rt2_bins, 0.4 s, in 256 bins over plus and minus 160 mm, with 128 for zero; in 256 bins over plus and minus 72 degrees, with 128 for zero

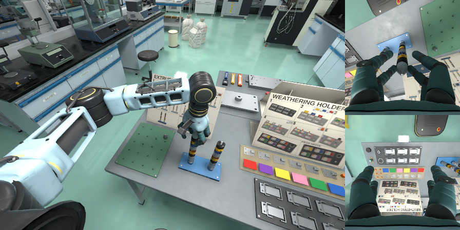R 359 -427 432, 0 0 -100, 0 100 0, 112, tips 19 -66 131, 19 66 131, -19 66 131, -19 -66 131. L 449 52 245, 0 0 -100, 36 93 0, 37, tips 19 27 131, 19 -27 131, -19 -19 132, -19 18 132. Base. Head 19 46. Camera 129 24 686, 66 23 -72, 32 -95 0

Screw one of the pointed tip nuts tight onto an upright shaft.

0 128 128 128 128 128 128 0 128 128 128 128 128 128 128 128 128 128 128 128 138 135 128 128 128 38 171 128 128 128 128 128 128 128 128 128 128 128 128 128 128 128 128 128
